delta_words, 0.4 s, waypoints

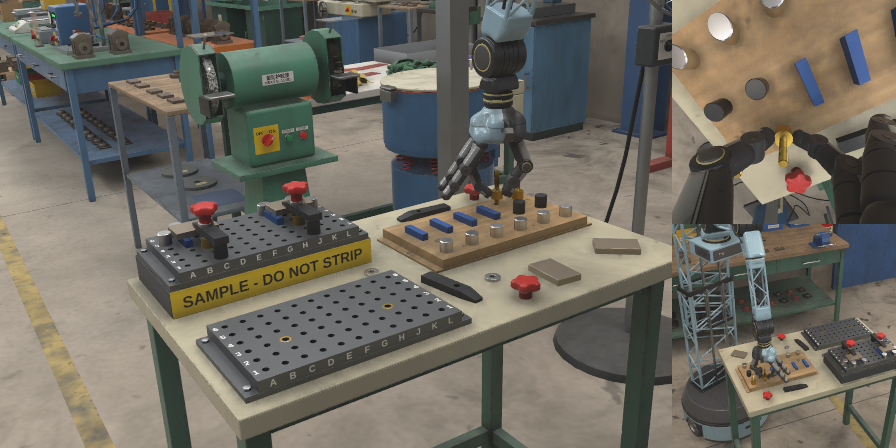R 310 515 1537, 0 100 0, -100 0 1, 19, tips 0 -23 175, 30 110 169, 0 20 177, -30 110 169. Camera 570, -2 35 94, 100 6 0

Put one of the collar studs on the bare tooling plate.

R left 19 up 35 near 33 ccw 13 close 15t500510497i500498501m500485494r500498501
